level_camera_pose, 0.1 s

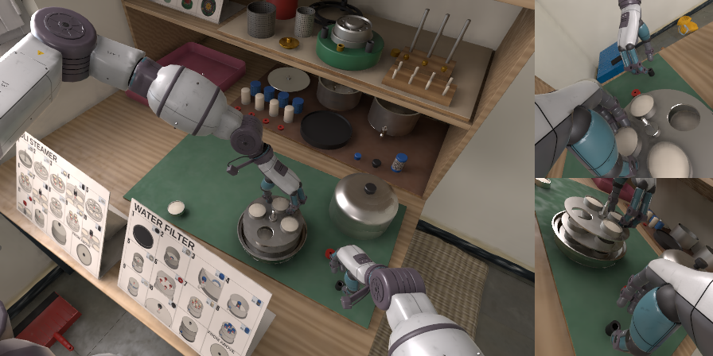R 238 853 345, -1 100 0, -19 0 98, 38, tips 21 29 153, 34 87 154, 9 87 155. L 68 799 557, 1 100 1, -93 0 37, 47, tips 22 -23 153, 34 -90 155, 9 -90 154. Base. Camera 926, 3 77 63, 100 -3 0
R559713336499600500481500598038t500500500i500500500m500500500 L517700389501600501407500537047t500500500i500500500m500500500 B500500500

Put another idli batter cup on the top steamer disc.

R559713336499600500481500598039 L517700389501600501407500537048i500499500m500499500
